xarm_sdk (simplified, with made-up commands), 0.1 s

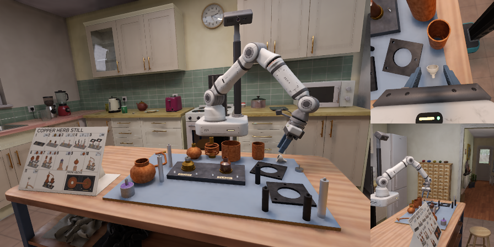R 435 359 82, -3 -44 -90, -100 7 0, 57. Base. Camera 1360 196 402, -93 -30 -20, -29 95 -7
arm.set_servo_cartesian([434.9, 359.1, 82.5, 179.8, -26.1, -94.0])
arm.set_gripper_position(441)
base.move(0.0, 0.0, 0.0)

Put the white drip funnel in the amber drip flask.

arm.set_servo_cartesian([435.7, 359.8, 77.1, 179.8, -25.1, -94.1])
base.move(-0.1, 0.0, 0.0)
